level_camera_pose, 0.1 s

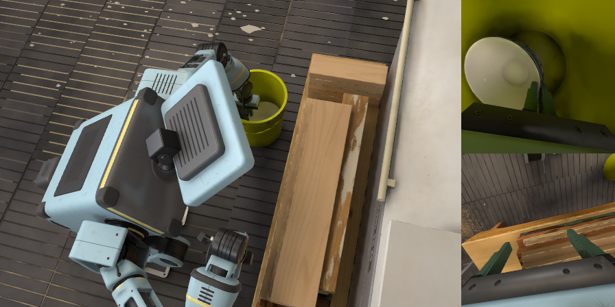R -115 1351 345, 2 100 6, 25 -6 97, 110. L -111 1953 1179, 9 99 -5, -96 10 28, 6. Camera 2056, -9 89 45, 99 10 0
R471838336502600506525494597110 L472988545509599495404510528006

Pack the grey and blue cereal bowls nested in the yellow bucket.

L473990545509599495404510528007
